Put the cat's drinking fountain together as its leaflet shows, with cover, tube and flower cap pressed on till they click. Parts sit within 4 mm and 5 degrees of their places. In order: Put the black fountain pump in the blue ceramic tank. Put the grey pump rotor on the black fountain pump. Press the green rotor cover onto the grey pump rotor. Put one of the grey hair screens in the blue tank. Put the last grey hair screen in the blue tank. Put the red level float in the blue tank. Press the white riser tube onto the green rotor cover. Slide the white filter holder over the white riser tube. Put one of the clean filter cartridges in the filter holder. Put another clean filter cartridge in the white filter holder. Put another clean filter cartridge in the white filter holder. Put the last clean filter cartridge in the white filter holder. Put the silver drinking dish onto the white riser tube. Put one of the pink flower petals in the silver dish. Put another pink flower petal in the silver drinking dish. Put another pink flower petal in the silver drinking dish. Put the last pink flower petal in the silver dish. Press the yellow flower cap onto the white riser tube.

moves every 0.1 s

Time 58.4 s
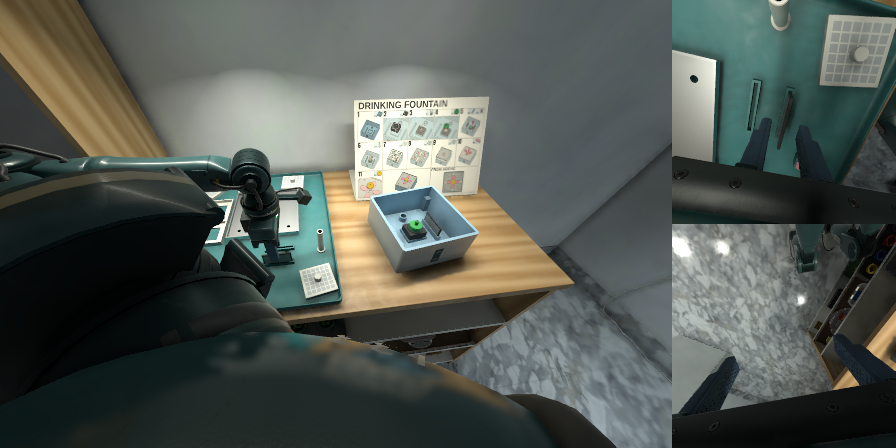C545 R597543227500600500428500569110e596498153 L462607332499600499513499401030e391543308 E543546

L500518500
L500510500
hold
L500500500
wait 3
L500500499
L501500499
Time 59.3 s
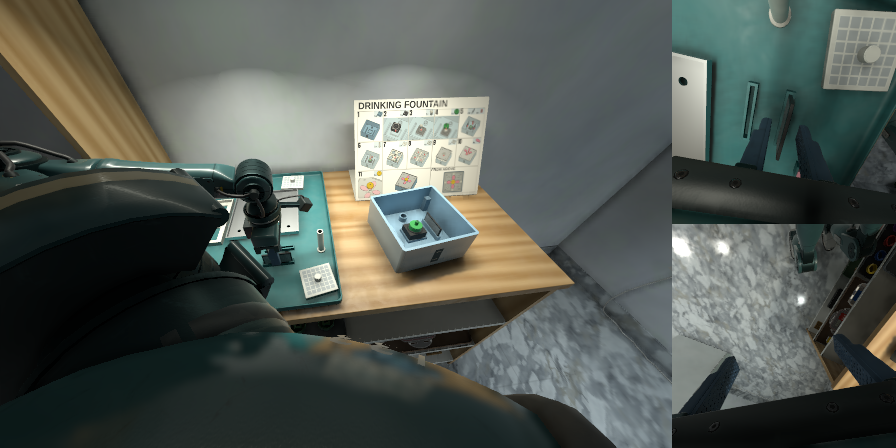C545 R597543227500600500428500569110e596498153 L462611331500600499513499401030e392542309 E543546

hold
hold
hold
L500500500500500500470
hold
hold
